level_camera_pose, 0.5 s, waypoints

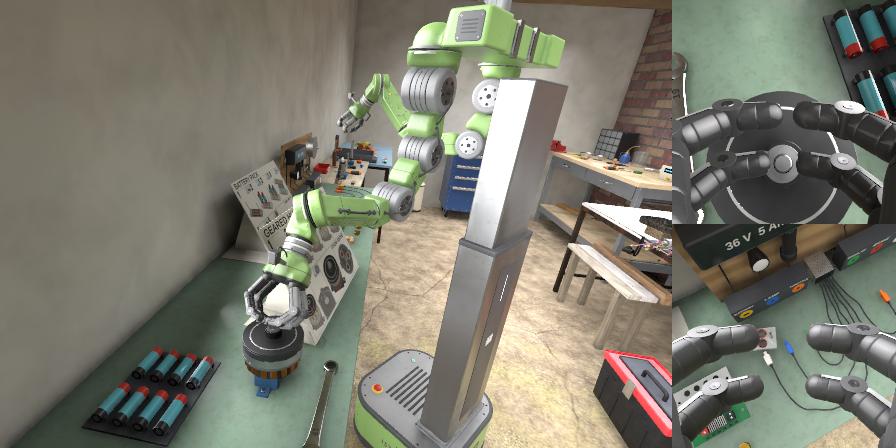R 53 165 1612, -50 78 37, 59 -1 81, 27, tips 18 -21 131, 18 21 130, -18 21 131, -18 -22 131. L -100 436 552, -27 77 -59, -91 0 41, 5, tips 19 12 129, 18 -9 127, -18 -16 130, -18 15 130. Base. Camera 564, 3 36 93, 100 -8 0
R513541653450578537559499581027t500500500i500500500m500500500r500500500 L475609388473577441409500541005t500500500i500500500m500500500r500500500 B500500500

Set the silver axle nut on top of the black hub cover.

Rm500500499 L475609388474577441409500541031t500511502i500485503m500491501r500508501
